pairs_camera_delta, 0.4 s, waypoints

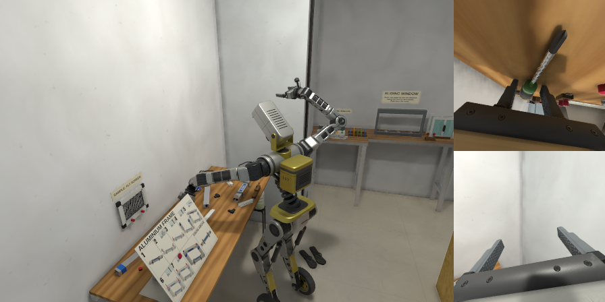R 403 -423 1923, -53 -23 82, 79 -50 37, 110. L -306 401 1791, -38 88 -29, 82 18 -55, 46. Base. Camera 1061, -6 -92 -39

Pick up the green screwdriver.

R: position x=+0 y=+0 z=+0 | L: position x=+0 y=-1 z=+0 rotation rx=-0.1 ry=-0.4 rz=+0.1 grip=-30 | base forward=+0 left=+0 turn_left=+0.0
